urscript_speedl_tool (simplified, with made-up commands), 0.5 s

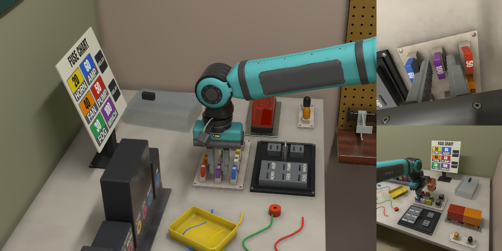R 38 820 1179, 0 100 0, -98 0 19, 22. Base. Camera 864, -2 51 86, 100 4 0

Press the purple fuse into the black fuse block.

speedl(in_tool([0.000, -0.002, -0.027, 0.00, 0.00, 0.00]), a=5)
rq_move(255)
set_base([0.000, 0.000, 0.000])
